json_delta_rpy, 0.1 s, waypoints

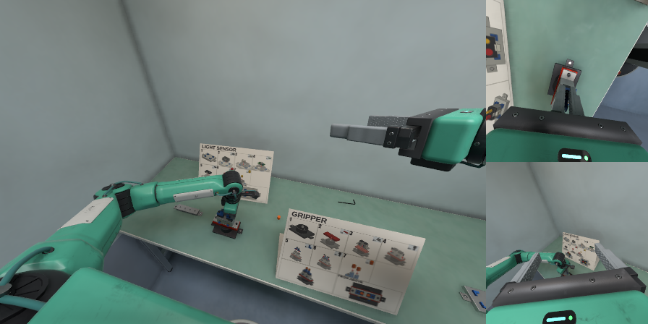R 437 -104 1506, 64 70 -32, 71 -69 -11, 110. L 518 172 991, -1 2 -100, -100 -9 1, 9. Base. Head 15 40. Camera 138 22 1637, 74 20 -64, 26 -96 0

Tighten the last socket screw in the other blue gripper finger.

{"right": {"position": {"x": 0.4, "y": 0.4, "z": -0.2}}, "left": {"position": {"x": -0.9, "y": 0.2, "z": 0.0}, "rotation": {"roll": -0.1, "pitch": 0.1, "yaw": -15.7}, "grip": 0.00}, "base": {"forward": -0.1, "left": 0.4, "turn_left": 0.0}}
